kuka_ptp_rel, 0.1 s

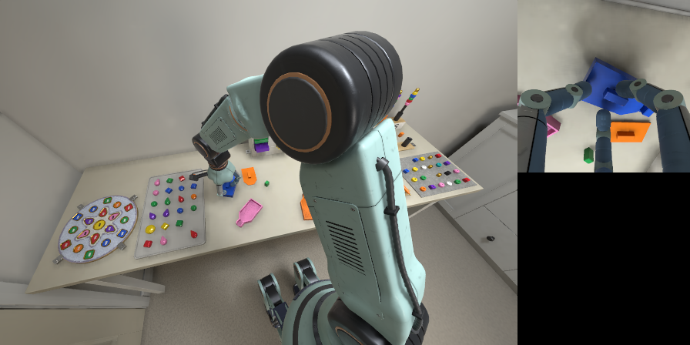R joints -21 20 106 -12 40 60, 443 162 44, 9 -3 -100, 85 -51 9, 32, tips 0 -24 146, 21 12 147, -21 12 146. Torso joints 170. Base. Camera 49 182 612, 57 -22 -79, -37 -93 0

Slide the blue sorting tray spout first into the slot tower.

PTP_REL {A1 -0.86, A2 -0.36, A3 0.88, A4 -2.35, A5 -0.57, A6 2.97}
GRIP(33.4)
